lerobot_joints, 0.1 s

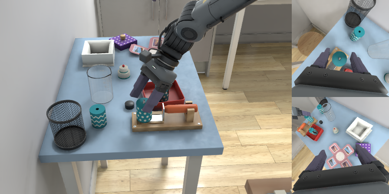R joints 29 36 -45 117 -67 -37 -98, 426 -42 238, 30 51 -80, 77 -63 -12, 94. L joints 49 69 -97 102 -16 -45 -55, 451 431 95, 51 23 -83, 44 -90 3, 66. Torso joints 685. Base. Camera 467 1075 612, -3 -79 -62, -100 5 -1
{"right_j1.pos": 28.7, "right_j2.pos": 35.5, "right_j3.pos": -44.5, "right_j4.pos": 117.0, "right_j5.pos": -67.1, "right_j6.pos": -36.8, "right_j7.pos": -98.3, "right_grip.pos": 100, "left_j1.pos": 49.4, "left_j2.pos": 69.0, "left_j3.pos": -97.1, "left_j4.pos": 102.3, "left_j5.pos": -16.2, "left_j6.pos": -45.0, "left_j7.pos": -55.3, "left_grip.pos": 70, "t1.pos": 685.2, "forward.pos": 0.0, "left.pos": 0.0, "turn_left.pos": 0.0}

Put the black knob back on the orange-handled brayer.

{"right_j1.pos": 28.7, "right_j2.pos": 35.5, "right_j3.pos": -44.5, "right_j4.pos": 116.9, "right_j5.pos": -67.0, "right_j6.pos": -36.8, "right_j7.pos": -98.4, "right_grip.pos": 100, "left_j1.pos": 51.4, "left_j2.pos": 70.3, "left_j3.pos": -90.6, "left_j4.pos": 104.7, "left_j5.pos": -32.7, "left_j6.pos": -42.1, "left_j7.pos": -31.0, "left_grip.pos": 65, "t1.pos": 685.6, "forward.pos": 0.0, "left.pos": 0.1, "turn_left.pos": 0.0}
